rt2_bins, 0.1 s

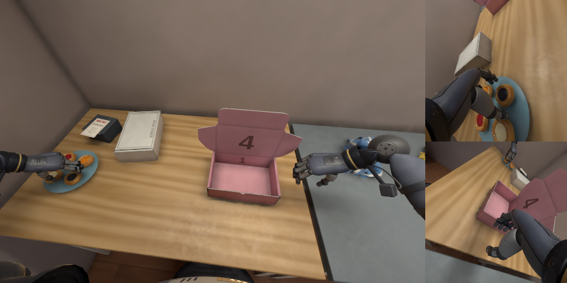R 406 -307 129, 1 0 -100, 15 99 0, 52, tips 15 13 124, 21 80 125, 4 81 125, -12 81 121, -27 83 109. L 428 598 55, 16 7 -98, -47 88 -1, 79, tips 15 2 125, 23 -92 126, 6 -93 125, -10 -40 66, -21 -39 60. Base. Head 3 50. Camera 127 4 656, 64 3 -77, 5 -100 0

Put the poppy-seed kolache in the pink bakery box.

0 128 128 128 128 128 128 116 128 128 128 128 128 128 128 128 128 128 128 128 128 128 128 128 128 123 130 128 128 57 128 126 128 128 129 127 128 128 128 128 128 128 128 128 128 128 128 128 128 128
